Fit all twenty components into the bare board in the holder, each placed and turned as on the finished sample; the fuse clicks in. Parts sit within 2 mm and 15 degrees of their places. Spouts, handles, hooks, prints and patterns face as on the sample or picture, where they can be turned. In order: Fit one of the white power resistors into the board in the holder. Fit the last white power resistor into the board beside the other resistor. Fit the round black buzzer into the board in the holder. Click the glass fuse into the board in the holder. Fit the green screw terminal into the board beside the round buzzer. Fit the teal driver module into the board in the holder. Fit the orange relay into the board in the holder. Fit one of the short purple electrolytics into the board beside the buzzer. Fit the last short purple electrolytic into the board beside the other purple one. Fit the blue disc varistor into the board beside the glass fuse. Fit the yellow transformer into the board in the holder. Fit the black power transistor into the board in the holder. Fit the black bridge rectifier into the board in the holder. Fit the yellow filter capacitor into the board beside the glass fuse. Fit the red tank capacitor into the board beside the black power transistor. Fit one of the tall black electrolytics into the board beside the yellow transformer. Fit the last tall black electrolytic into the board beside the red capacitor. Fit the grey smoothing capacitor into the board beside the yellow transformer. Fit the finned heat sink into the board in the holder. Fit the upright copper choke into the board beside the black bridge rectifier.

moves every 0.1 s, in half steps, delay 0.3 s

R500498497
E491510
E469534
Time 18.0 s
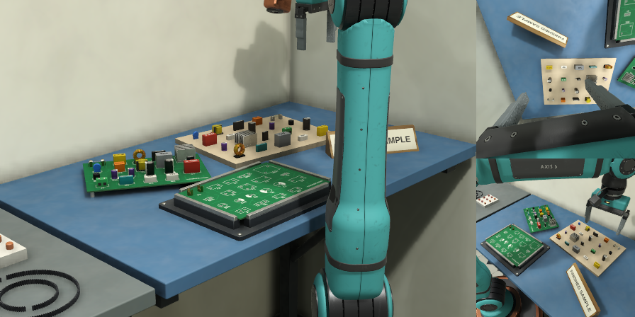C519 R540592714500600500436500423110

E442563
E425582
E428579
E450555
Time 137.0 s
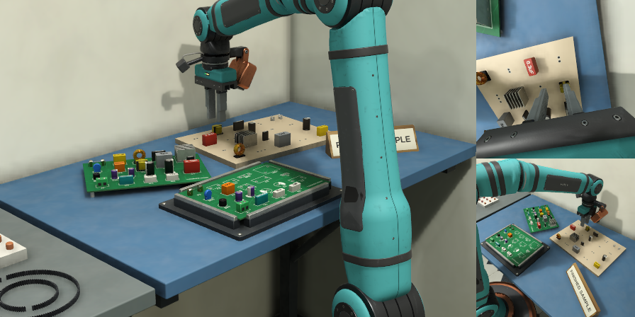C519 R480639721500600500438500579031

hold
hold
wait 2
R498496496
hold
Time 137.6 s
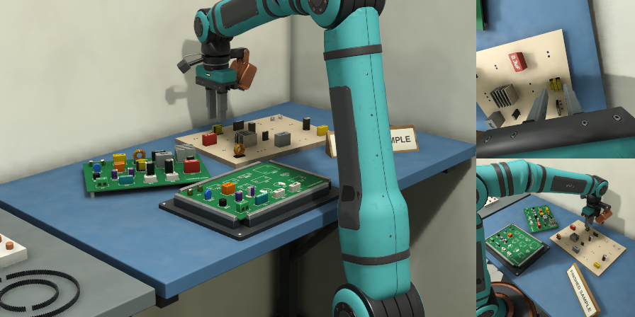C519 R480640724500600500439500579031

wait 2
R500508497
R501520498
R501526498
R501526498
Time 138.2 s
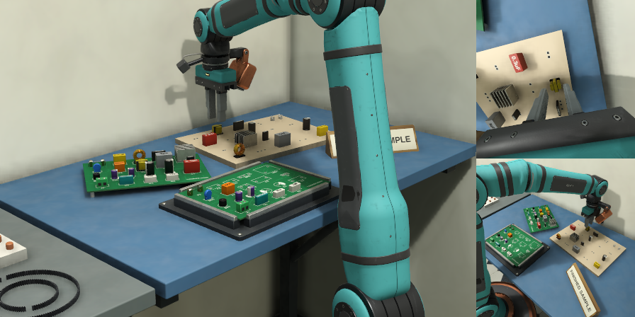C519 R480640724500600500439500579031

R500520497
R500516497
R500510497
R500508497
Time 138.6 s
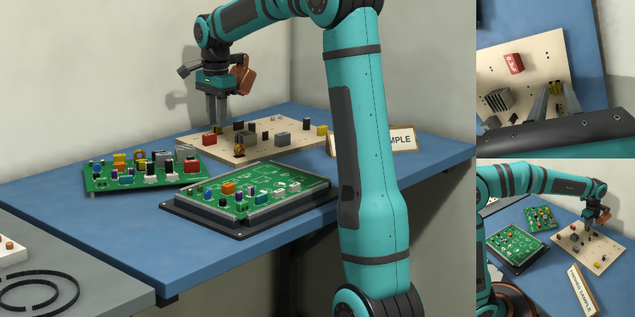C519 R480644724500600500439500579031

hold
hold
hold
R501498498500500500487
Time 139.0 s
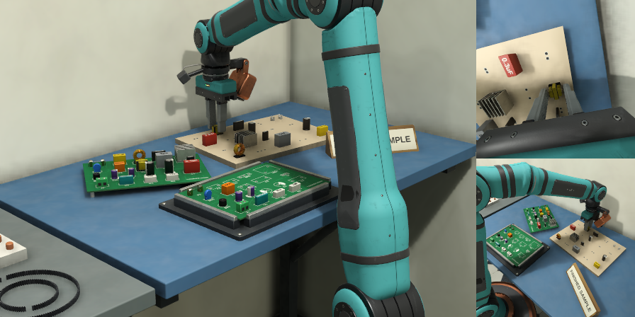C519 R480647724500600500439500579031

hold
hold
hold
R500498497500500500495
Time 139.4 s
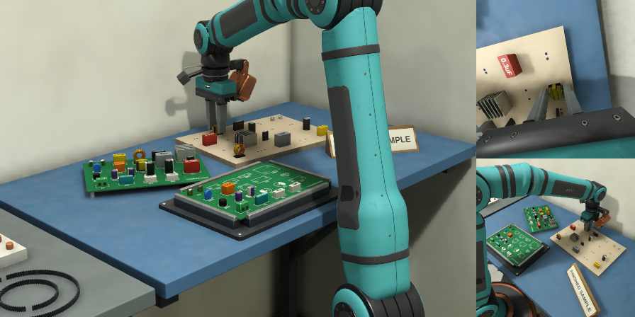C519 R480647724500600500439500579023

hold
hold
hold
R500490497
R500480497
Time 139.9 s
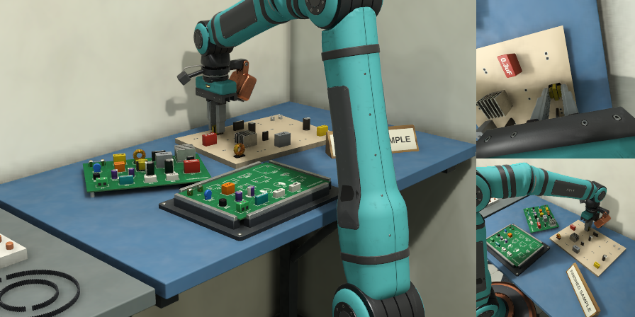C519 R480647724500600499439500579022

R501462498
R502446494
R504436478
R507434455
R514448420500498500500
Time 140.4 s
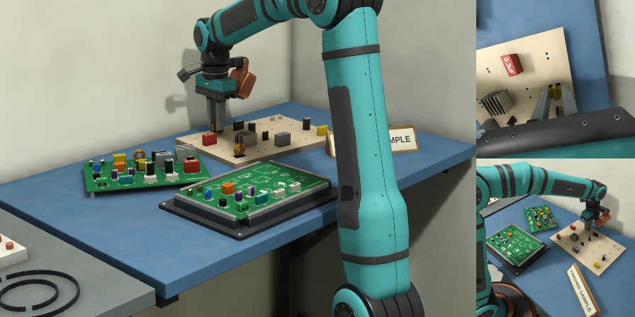C519 R480644724500600499439501579022

R518464388500496500500
R524482362500494500500
R527490346500494500500
R528496338500494500500
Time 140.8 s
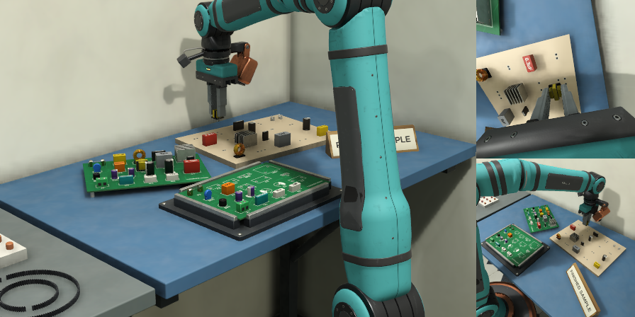C519 R481634715500600500438500579022

R528496337500494500500
R527498336500494500500
R529498336500494500500
R530498336498494499500
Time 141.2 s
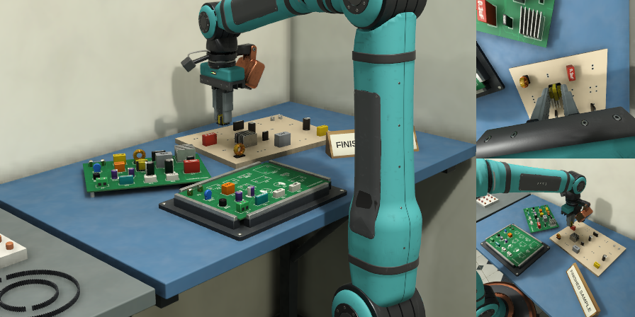C519 R486632689500600500436500577022

R529498337497494500500
R529500335497494500500
R529502337499494501500
R529506345499494501500
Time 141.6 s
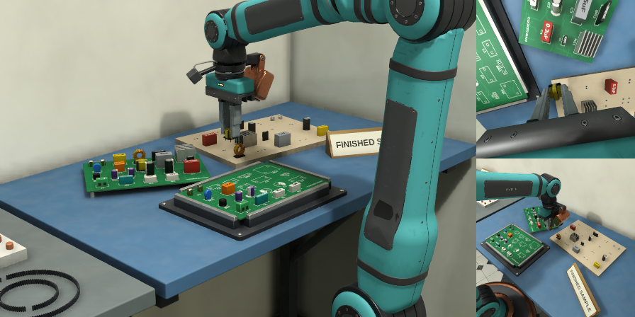C519 R491632661500600501433500574022

R527510358499494501500
R520512386
R514512416497496500500
R508508452
